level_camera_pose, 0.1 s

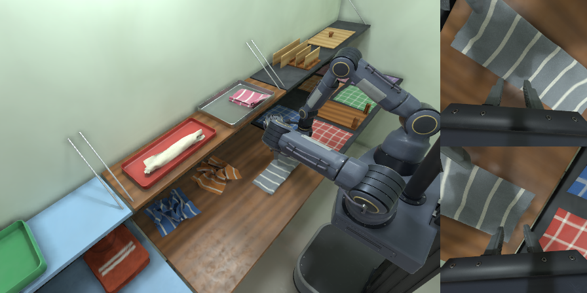R 344 958 980, -7 100 0, 21 1 98, 36. L 209 962 924, 10 99 -4, -21 -1 -98, 36. Base. Camera 1013, -7 69 73, 100 10 0
R586739495493600500521501598036 L552741481510599496479499402036 B500500500

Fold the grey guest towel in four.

R587740493491600503535500594036 L558741486512599494465499406036
